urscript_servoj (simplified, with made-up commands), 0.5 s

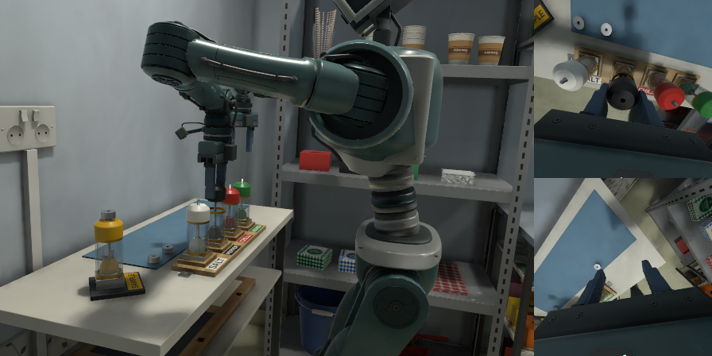R joints 97 64 -95 93 -86 92 -121, 474 -366 207, 0 0 -100, -49 -87 0, 65. L joints 101 25 -106 112 -85 75 -94, 378 53 152, 0 0 -100, 1 -100 0, 50. Torso joints 460. Base. Camera -21 978 369, 28 -94 -18, -96 -29 5
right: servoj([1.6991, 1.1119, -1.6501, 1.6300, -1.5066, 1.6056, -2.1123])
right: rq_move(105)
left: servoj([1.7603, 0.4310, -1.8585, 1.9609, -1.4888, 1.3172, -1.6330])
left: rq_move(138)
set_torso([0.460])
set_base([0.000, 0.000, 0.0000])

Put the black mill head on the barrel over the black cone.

left: servoj([1.7181, 0.4198, -1.8970, 1.9505, -1.5453, 1.2769, -1.6222])
left: rq_move(161)
